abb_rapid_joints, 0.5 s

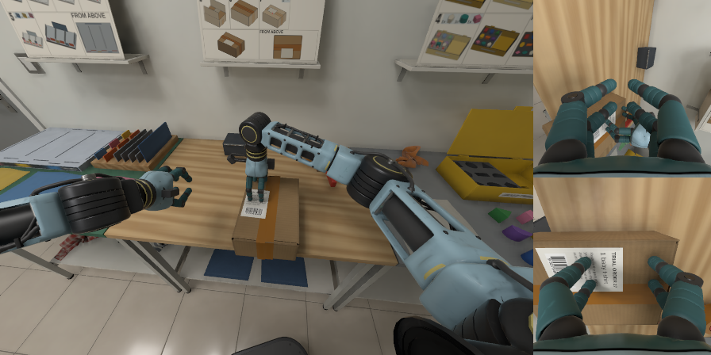R joints 79 21 -74 72 76 -98 71, 552 -96 119, 0 0 -100, 93 -37 0, 74, tips 18 -48 131, 19 42 132, -19 47 131, -19 -48 131. L joints 112 58 -111 132 48 -54 -108, 516 119 220, 74 -27 -61, 58 -21 79, 14, tips 19 15 131, 19 -15 131, -19 -15 131, -19 15 131. Torso joints 677. Base. Head -14 43. Camera 131 -19 563, 71 -18 -68, -25 -97 0
T_ROB_R: MoveAbsJ [78.8,20.8,-73.6,72.4,76.2,-98.1,70.6], vmax, fine, tool0;
T_ROB_R: g_MoveTo 73.8;
T_ROB_R: Set_thumb [18.4,-48.2,131.3];
T_ROB_R: Set_index [18.6,41.9,131.6];
T_ROB_R: Set_middle [-18.6,46.7,130.9];
T_ROB_R: Set_ring [-18.6,-47.6,131.2];
T_ROB_L: MoveAbsJ [112.0,58.2,-110.7,132.1,47.9,-54.1,-108.3], vmax, fine, tool0;
T_ROB_L: g_MoveTo 13.9;
T_ROB_L: Set_thumb [18.6,15.0,130.7];
T_ROB_L: Set_index [18.6,-15.1,130.9];
T_ROB_L: Set_middle [-18.6,-15.0,131.0];
T_ROB_L: Set_ring [-18.6,14.8,131.3];
Set_torso [676.8];
Set_base [0.0,0.0,0.0];
Set_head [-14.3,42.9];

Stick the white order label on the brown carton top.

T_ROB_R: MoveAbsJ [79.6,18.2,-73.8,64.4,75.4,-97.3,65.7], vmax, fine, tool0;
T_ROB_R: g_MoveTo 78.0;
T_ROB_R: Set_thumb [18.4,-47.0,131.4];
T_ROB_R: Set_index [18.6,47.3,131.7];
T_ROB_R: Set_middle [-18.6,46.8,130.9];
T_ROB_R: Set_ring [-18.6,-46.6,131.3];
T_ROB_L: MoveAbsJ [111.9,58.0,-110.7,131.9,48.1,-54.0,-108.4], vmax, fine, tool0;
T_ROB_L: g_MoveTo 14.1;
T_ROB_L: Set_thumb [18.6,15.8,130.7];
T_ROB_L: Set_index [18.6,-14.7,131.1];
T_ROB_L: Set_middle [-18.6,-14.8,131.1];
T_ROB_L: Set_ring [-18.6,14.7,131.3];
Set_base [0.1,0.0,0.0];
